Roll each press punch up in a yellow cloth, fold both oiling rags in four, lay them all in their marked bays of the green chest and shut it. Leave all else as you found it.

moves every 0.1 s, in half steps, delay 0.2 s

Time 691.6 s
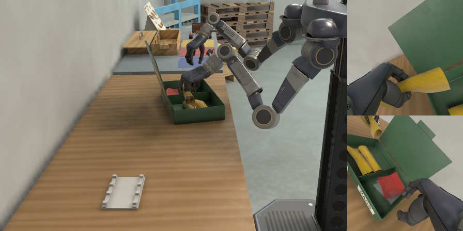C522 R525633757494600496418493443040t515520624i523574625m506574625r490540566l479539559e603633759 L509636645473596506594525525013t514469623i526440626m506441625r490457556l478458551e583646601

L498494568501498506500
L498494568502498504500
L498494568502498504500
L498496568502498504500
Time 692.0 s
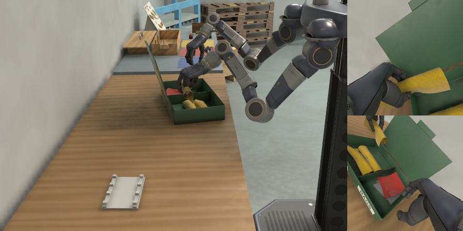C522 R525633757494600496418493443040t515520624i523574625m506574625r490540566l479539559e603633759 L508636660470595506592528527013t514469623i526440626m506441625r490457556l478458551e579642609

L497498565501498506500
L496502560501498506500
L496514545500498507500
L494526527499500509500
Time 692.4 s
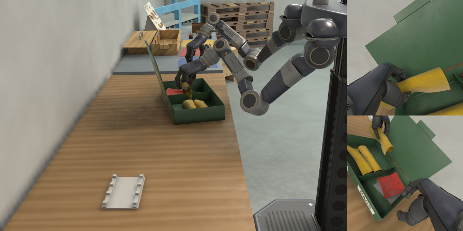C522 R525633757494600496418493443040t515520624i523574625m506574625r490540566l479539559e603633759 L506637675467594505591531528013t514469623i526440626m506441625r490457556l478458551e576638619

L495532511499500509500
L494528501500500507500
L497520498499500504500
L498512496e500502493
